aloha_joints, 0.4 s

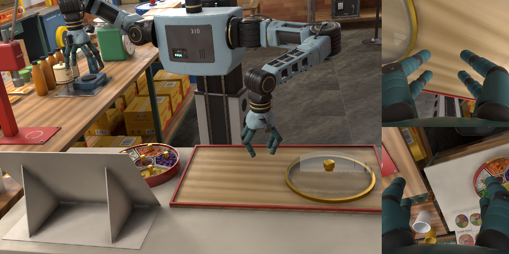R joints 4 118 18 120 -55 93 125, 351 -319 331, 0 0 -100, 0 100 0, 112, tips 19 -66 131, 19 66 131, -19 66 131, -19 -66 131. L joints 93 81 -102 109 -89 82 -28, 411 373 113, -4 -5 -100, 56 -83 2, 42, tips 19 29 131, 19 -29 131, -19 -29 131, -19 29 131. Torso joints 713. Base. Camera 1523 803 751, -78 -47 -42, -46 88 -12
[1.623, 1.415, -1.776, 1.910, -1.553, 1.432, -0.494, 0.38, 0.019, 0.029, 0.131, 0.019, -0.029, 0.131, -0.019, -0.029, 0.131, -0.019, 0.029, 0.131, 0.070, 2.059, 0.312, 2.102, -0.956, 1.623, 2.181, 1.00, 0.019, -0.066, 0.131, 0.019, 0.066, 0.131, -0.019, 0.066, 0.131, -0.019, -0.066, 0.131, 0.713, 0.000, 0.000, 0.000]

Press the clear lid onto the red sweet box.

[1.584, 1.649, -1.737, 1.700, -1.496, 1.442, -0.384, 0.37, 0.019, 0.029, 0.131, 0.019, -0.030, 0.131, -0.019, -0.029, 0.131, -0.019, 0.029, 0.131, 0.066, 2.062, 0.314, 2.101, -0.956, 1.622, 2.180, 1.00, 0.019, -0.066, 0.131, 0.019, 0.066, 0.131, -0.019, 0.066, 0.131, -0.019, -0.066, 0.131, 0.713, 0.000, 0.000, 0.000]
